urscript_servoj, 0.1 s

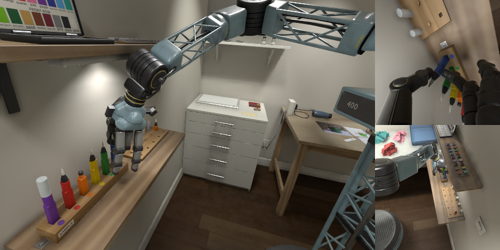R joints 48 78 68 99 71 -57 108, 862 -93 116, 43 -13 -89, -58 72 -38, 18, tips 0 -22 176, 30 100 174, 0 19 177, -30 96 176. Torso joints 694. Base. Camera 643 451 443, -3 -91 -41, -100 0 7
servoj([0.8353, 1.3630, 1.1816, 1.7242, 1.2354, -0.9970, 1.8925])
rq_move(226)
set_thumb([0.000, -0.022, 0.176])
set_index([0.030, 0.100, 0.174])
set_middle([0.000, 0.019, 0.177])
set_ring([-0.030, 0.096, 0.176])
set_torso([0.694])
set_base([0.000, 0.000, 0.0000])

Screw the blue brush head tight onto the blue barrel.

servoj([0.8496, 1.3967, 1.2155, 1.7294, 1.1992, -1.0334, 2.2048])
rq_move(251)
set_thumb([0.000, -0.021, 0.175])
set_index([0.030, 0.101, 0.174])
set_middle([0.000, 0.017, 0.177])
set_ring([-0.030, 0.097, 0.175])
set_base([0.000, 0.000, 0.0002])
